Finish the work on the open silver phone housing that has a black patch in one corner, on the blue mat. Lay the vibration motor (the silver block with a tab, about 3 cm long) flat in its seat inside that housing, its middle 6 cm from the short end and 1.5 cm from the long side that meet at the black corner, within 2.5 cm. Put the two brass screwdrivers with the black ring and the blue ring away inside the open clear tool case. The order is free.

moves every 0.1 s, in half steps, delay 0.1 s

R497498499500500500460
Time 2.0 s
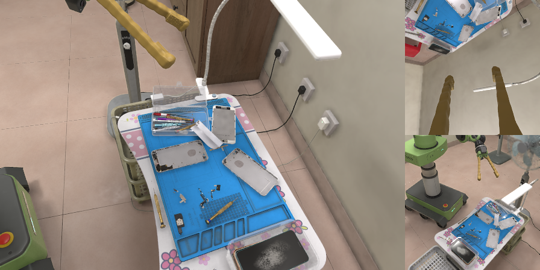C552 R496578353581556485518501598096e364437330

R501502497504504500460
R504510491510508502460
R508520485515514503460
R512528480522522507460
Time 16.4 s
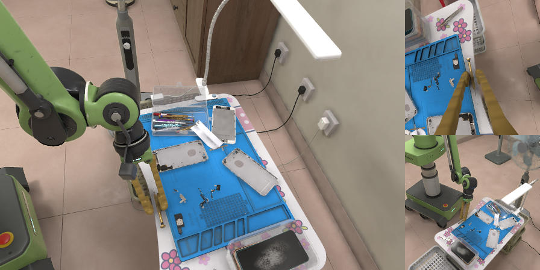C552 R487659313525591466406514470015e416483325

R499508498
hold
hold
R499508498499498503492
hold
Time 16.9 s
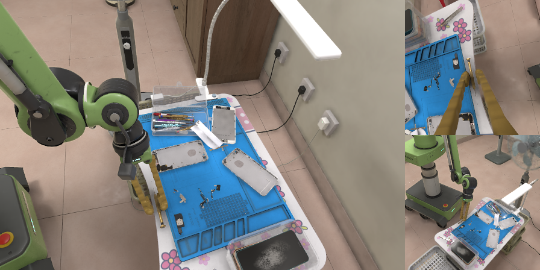C552 R487659313525591467406515470015e416483325

R499508498501500502500
hold
hold
hold
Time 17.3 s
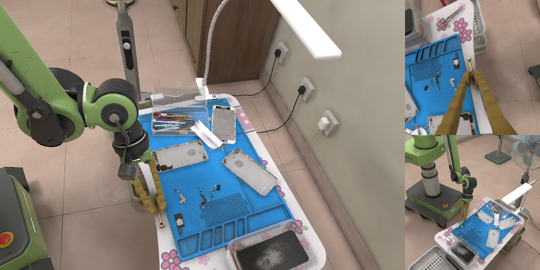C552 R487659313526591467406515469005e416483325

hold
R499508498499500503497
hold
hold
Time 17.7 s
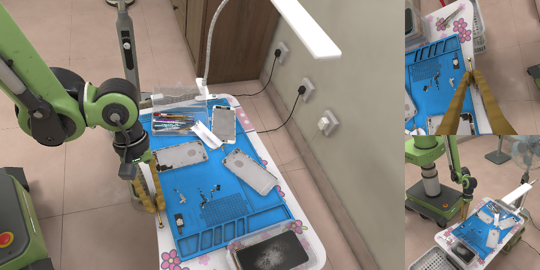C552 R486659313525591467406514469005e416483325

hold
hold
R500492500500496500500
R501474502500490500500
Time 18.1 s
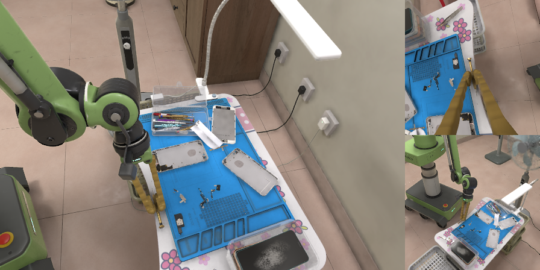C552 R486659313525591467406514469004e416483325

R501454506499478503500
R501444515497468504500
R503452528496464502500
R506466542496462502500
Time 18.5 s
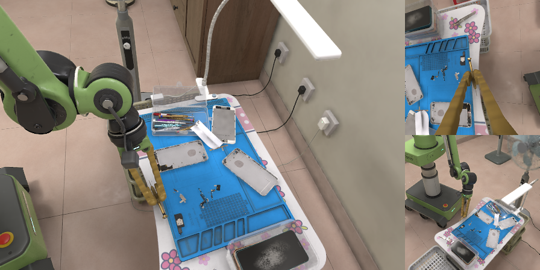C552 R487649316529591470413512452004e411476324

R509482556497462504500
R509492565498462501500
R509498570498462501500
R509498570496462502500
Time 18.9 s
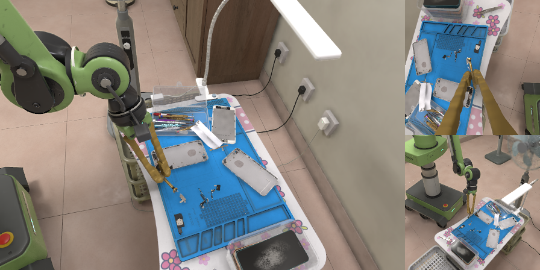C552 R489646328534591478430509429004e408472329

R509498570496462502500
R508498568498462501500
R508498568498462501500
R509498570498462501500
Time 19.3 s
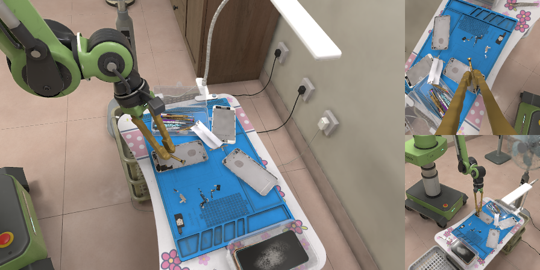C552 R491646344538591485453506412004e406472335

R508500572497462499500
R508500572497462499500
R507504571497462499500
R507506566497464499500
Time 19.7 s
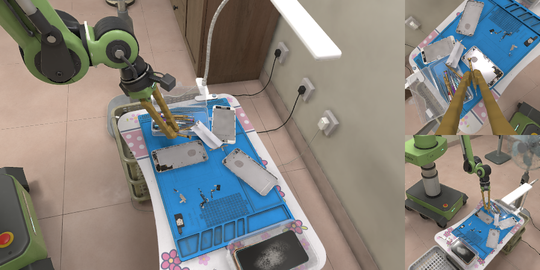C552 R494647360541591494481503402004e405473341

R507508557497466499500
R506508546497472499500
R504506534500480500500
R501504524500486500500
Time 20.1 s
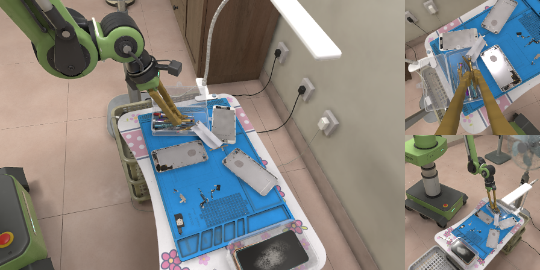C552 R495649372542591501504500400004e406476345

R500502509500492500500
hold
hold
R500496500
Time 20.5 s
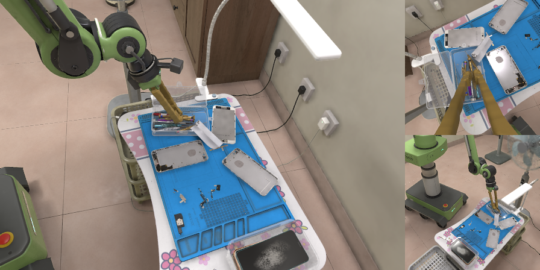C552 R495650374541591503509500400004e406477346

R500498500
R498512501
R496524502
R498526501
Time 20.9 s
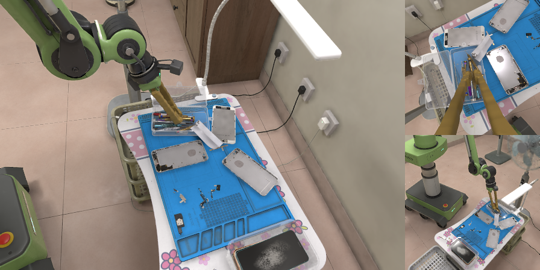C552 R495652374541591504509500400004e407478347

R499518498
R499508498
hold
hold
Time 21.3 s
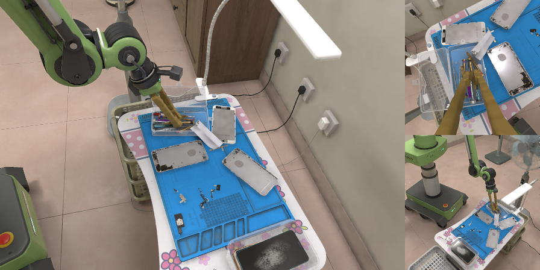C552 R495655374542591504509500400004e409482348

R500500500500500500508
hold
hold
hold
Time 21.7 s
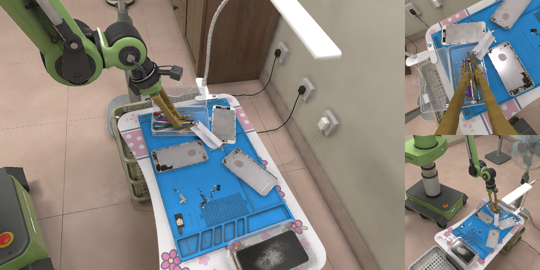C552 R495655375541591504509500400013e409482348

hold
hold
hold
R499490494499506503500
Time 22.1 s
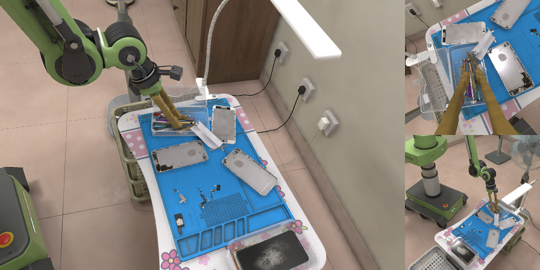C552 R495655375541591504509500400014e409482348

R499478489499514507500
R498468483499522512500
R500464473501528515503
R502470461502530517500
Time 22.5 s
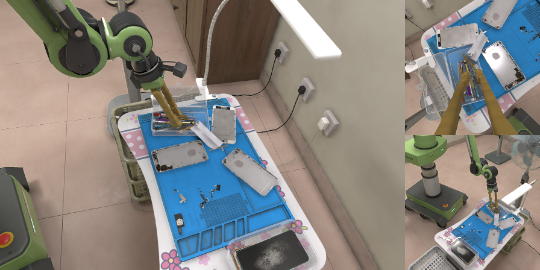C552 R495650372535594498496500400014e407478347

R505480448502532517500
R505490444504532516500
R504496439505532518500
R504498439505530518500
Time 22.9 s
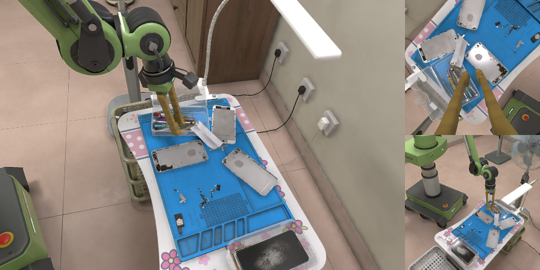C552 R496647361522597494472500404015e407475340

R505498441507530517500
R504496439507532514500
R504496439507532514500
R505496441508530516500
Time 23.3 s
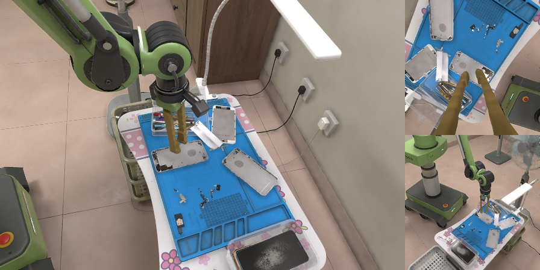C552 R497646347508600496450501413017e410476331

R505496441510530515500
R505496441511532512500
R505496441511532512500
R505496444511530512500
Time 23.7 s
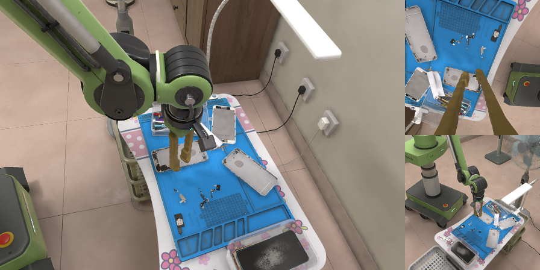C552 R498646334497600504431501428017e413477321

R506496450512526510500
R504502460511520508500
R502508470507514505500
R502516481502508504500
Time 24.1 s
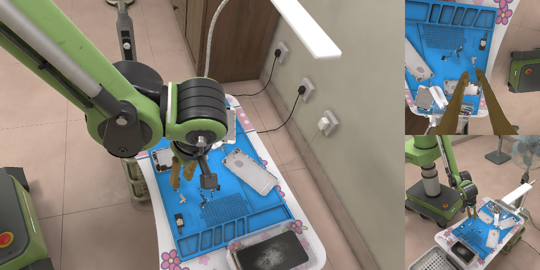C552 R499646324491599513419500441017e415480312

R501518488
R502514495
hold
hold
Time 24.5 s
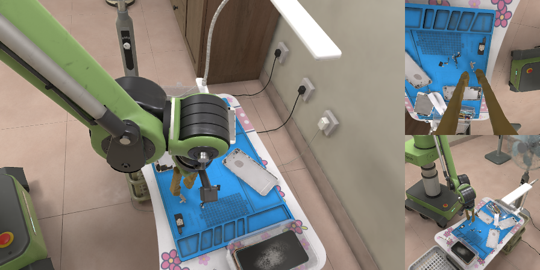C552 R500650322490599514418500443017e418483310

hold
R497512499
R497528499500498500500
R500534500
R500532500500498500500
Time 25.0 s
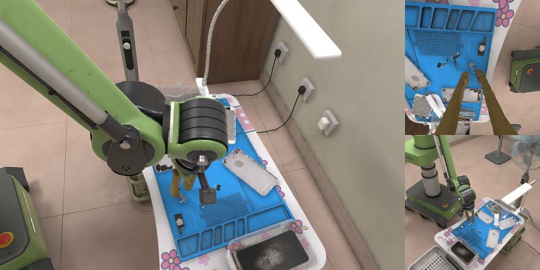C552 R500653322490599513418500443017e419485310

R499526498
R497518499
R499508498
hold
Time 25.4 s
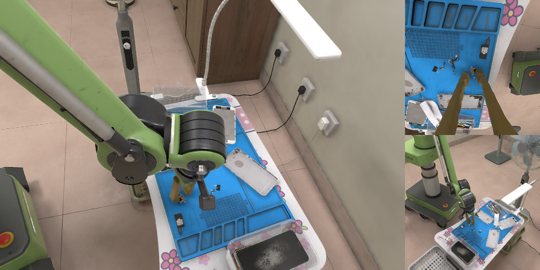C552 R500659322490599513418500442017e421490310

hold
R500506500500500500492
R500506500500500500492
R500506500502500499492
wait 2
R500506500500500500493
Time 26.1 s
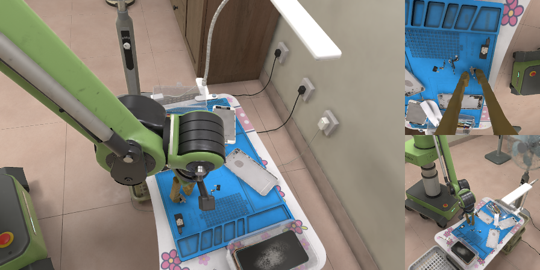C552 R500659322490599514418500442014e421490310

R501506502499500498495
R501506502499500498493
R500498500500500500500
hold
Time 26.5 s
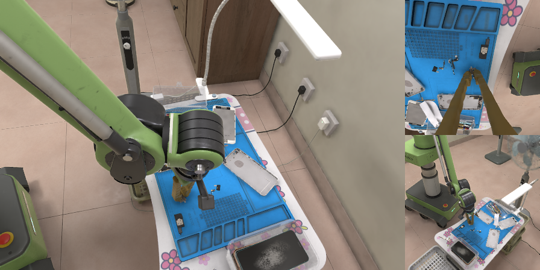C552 R500659322491599513418500442004e421490310

hold
hold
hold
hold
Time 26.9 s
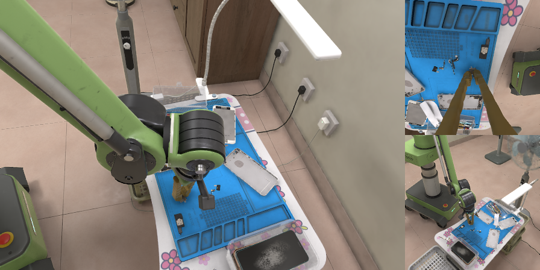C552 R500659322490599513418500442003e421490310

hold
R497490499
R498480501500496500500
R497478504500486500500
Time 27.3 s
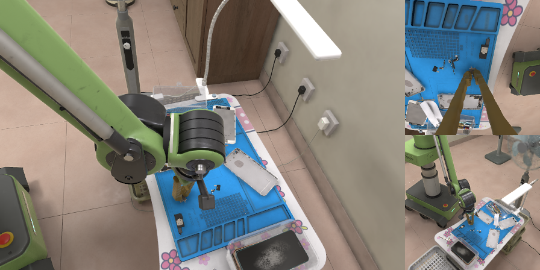C552 R500658322490599513418500442003e421489310

R497484506500476500500
R496488509500468500500
R495490512500464500500
R495492516500462500500
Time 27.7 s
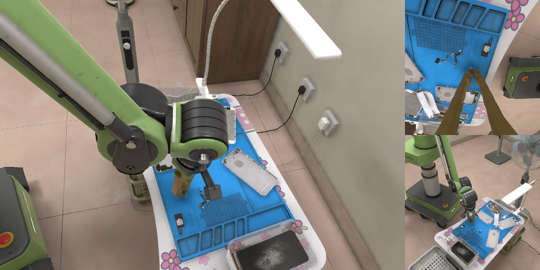C552 R499655323488599511429500429003e420487312

R495494521502462499500
R494496528502462499500
R492498531500462500500
R492498531500462500500
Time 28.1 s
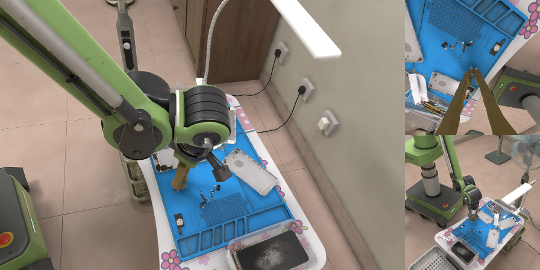C552 R498654328486599508453500412003e419487315

R494498528500462500500
R495498525500462500500
R494500523500464500500
R492500524501464502500
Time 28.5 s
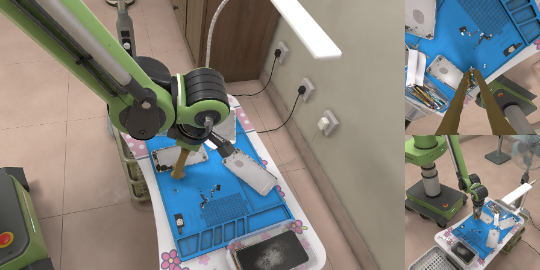C552 R497654335484599503480500402003e419487321

R492500524500462500500
R494498523500462500500
R493498526500462500500
R495500521500466500500
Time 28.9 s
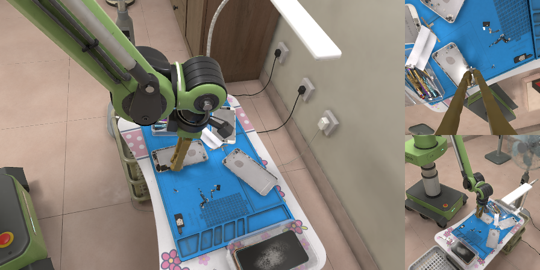C552 R496654340484599498509500400003e419487326

R496500518502472499500
R496498513502480499500
R497498508500486500500
R499498503
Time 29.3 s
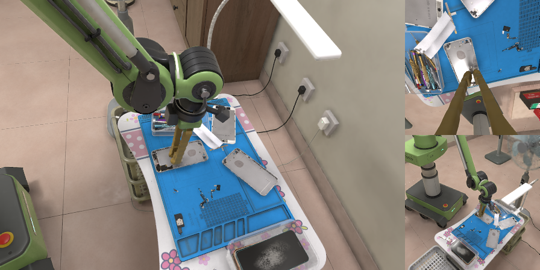C552 R495654345484599495530500405003e418487329

hold
hold
R497506499
R498514501
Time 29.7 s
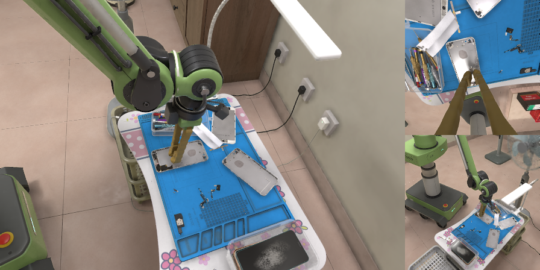C552 R495654345484599495533500406003e418487330

R498516501
R500514500
hold
hold
